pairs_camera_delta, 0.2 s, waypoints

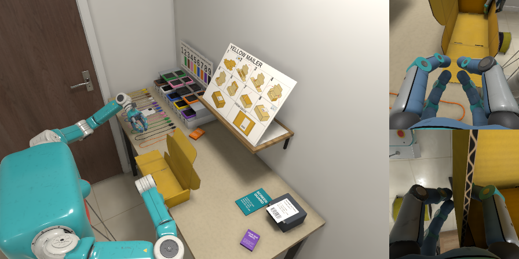R -158 366 1161, 15 69 71, 95 10 -30, 12, tips 0 -13 120, 14 0 120, 0 13 120, -9 0 118. L -276 -4 1391, 58 76 -28, -38 -6 -92, 16, tips 0 15 123, 15 0 123, 0 -15 123, -15 0 123. Base. Camera 1900, 0 -76 -65

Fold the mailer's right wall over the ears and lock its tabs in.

R: position x=+1 y=+1 z=+1 rotation rx=+0.0 ry=+0.0 rz=+0.0 grip=-12 thumb thumb_x=+0 thumb_y=+2 thumb_z=-1 index index_x=-6 index_y=+0 index_z=-3 middle middle_x=+0 middle_y=-6 middle_z=-4 ring ring_x=+2 ring_y=+0 ring_z=-2 | L: position x=+17 y=+37 z=-32 rotation rx=-2.0 ry=+1.7 rz=-1.2 grip=-1 thumb thumb_x=+0 thumb_y=+0 thumb_z=+0 index index_x=+0 index_y=+0 index_z=+0 middle middle_x=+0 middle_y=+0 middle_z=+0 ring ring_x=+0 ring_y=+0 ring_z=+0 | base forward=+0 left=+0 turn_left=+0.0
